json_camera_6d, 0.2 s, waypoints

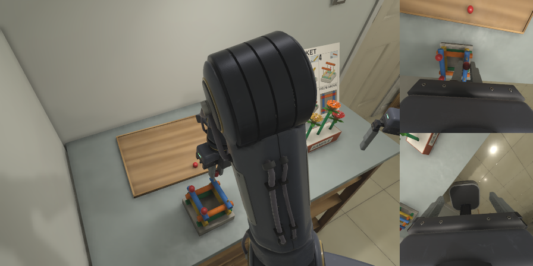R 505 46 684, -4 69 72, 96 23 -17, 110. L 46 112 728, -4 69 72, 89 -31 34, 17. Base. Camera 1557, 4 -69 -72
{"right": {"position": [0.505, 0.046, 0.684], "rotation": [0.282, -0.685, 0.671, 0.959, 0.227, -0.171], "gripper": 0.110}, "left": {"position": [0.046, 0.112, 0.728], "rotation": [-0.459, -0.654, 0.601, 0.887, -0.309, 0.342], "gripper": 0.017}, "base": [0.000, 0.000, 0.000]}

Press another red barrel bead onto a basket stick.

{"right": {"position": [0.505, 0.046, 0.684], "rotation": [0.282, -0.686, 0.671, 0.959, 0.228, -0.171], "gripper": 0.110}, "left": {"position": [0.045, 0.114, 0.732], "rotation": [-0.459, -0.654, 0.601, 0.887, -0.309, 0.342], "gripper": 0.000}, "base": [0.000, 0.000, 0.000]}
